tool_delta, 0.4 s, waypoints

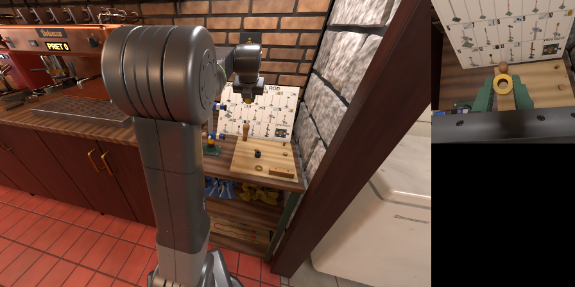R 139 254 673, 19 76 62, 96 0 -28, 26. Base. Camera 530, 0 58 81, 100 0 0

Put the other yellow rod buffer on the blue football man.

R548383395501500499474 B500500500
